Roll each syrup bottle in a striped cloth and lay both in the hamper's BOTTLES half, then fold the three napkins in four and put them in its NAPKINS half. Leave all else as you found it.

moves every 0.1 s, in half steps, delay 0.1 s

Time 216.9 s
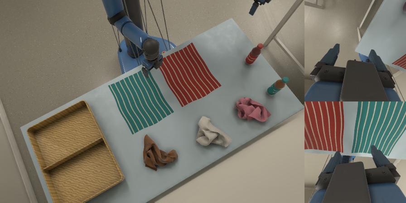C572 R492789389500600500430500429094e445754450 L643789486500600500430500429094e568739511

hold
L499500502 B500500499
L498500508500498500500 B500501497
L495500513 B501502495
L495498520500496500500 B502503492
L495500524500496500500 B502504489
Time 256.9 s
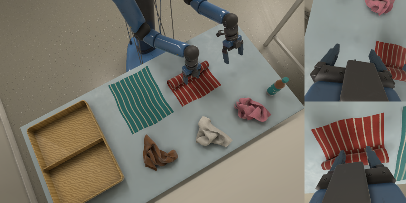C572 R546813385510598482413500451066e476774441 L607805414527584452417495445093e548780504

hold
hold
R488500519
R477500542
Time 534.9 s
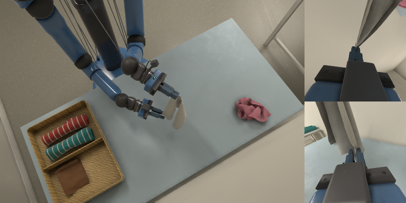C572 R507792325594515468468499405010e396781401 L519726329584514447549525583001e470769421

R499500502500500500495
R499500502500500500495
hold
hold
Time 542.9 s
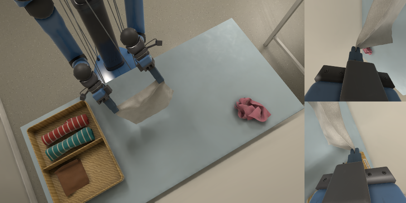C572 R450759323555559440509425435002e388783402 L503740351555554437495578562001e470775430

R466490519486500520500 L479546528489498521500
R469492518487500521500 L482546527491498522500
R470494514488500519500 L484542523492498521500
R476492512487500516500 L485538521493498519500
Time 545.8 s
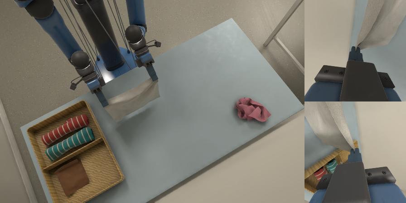C572 R439756329539559429529419448002e386785408 L496757360540559430471581551001e470784453

R498520499 L502524501
R498522499 L502528501
R500526496 L504530497
R509534482 L511536483502500501500
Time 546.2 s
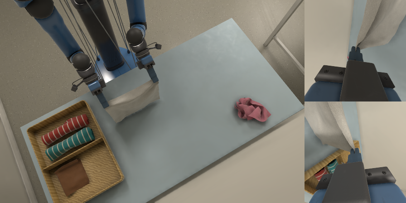C572 R439762328539559429529419448002e382785412 L497764360540559430471581551001e470785459

R520542465502500501500 L520544465504500502500
R527548451505500503500 L527548451504500502500
R531550444 L531550444504500502500
R529546447503500504500 L530546446504500502500
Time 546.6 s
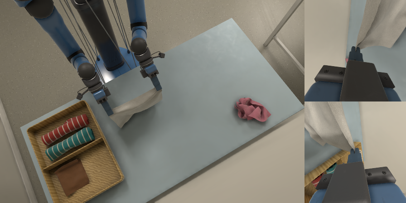C572 R443770320538561431530421446002e383785411 L501772352539561431470579553001e471784457

R526542453 L526542453
R524538456502498501500 L525538459501500503500
R523538458 L525536459
R525538454502500501500 L525536454502500501500
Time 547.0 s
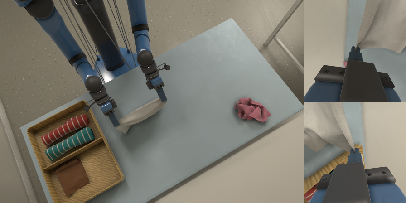C572 R450781308538563432531422445002e387784404 L508783340538563432469578555001e474783450

R527542451504500502500 L527542451504500502500
R532546440504500502500 L532548440504500502500
R536552433504500502500 L539552432504500502500
R535550435504500502500 L537550436504500502500
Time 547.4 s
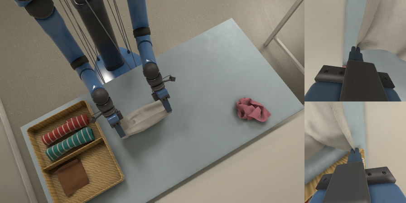C572 R457792295537565434532424443002e393781396 L515794327537565434468576557001e477779440

R529542447504500502500 L529540447504500502500
R516522472 L517522471
R505504494
hold
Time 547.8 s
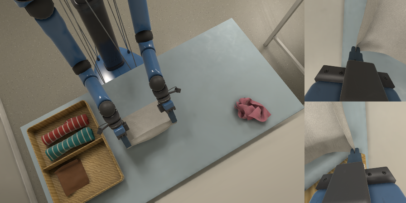C572 R461798287536567435533426442002e396778390 L520800320537567435467574558001e479776434

hold
hold
hold
R499500497
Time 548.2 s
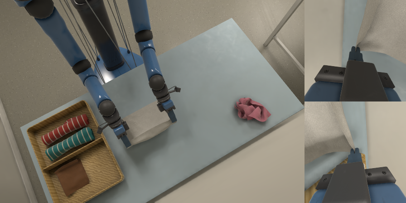C572 R461797288537567435533425442002e396778390 L519799320537567435467575558001e479776434

R499500497 L499500497
L498498499
hold
hold
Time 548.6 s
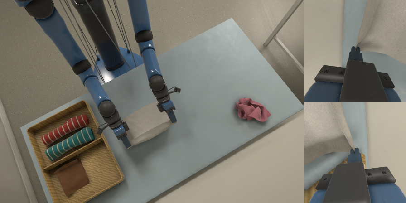C572 R461798287537567435533426442002e396778390 L519799320537567435467575558001e479776434

hold
hold
R489504521 L490504520
R476512544 L478508540
R468518560 L469510556
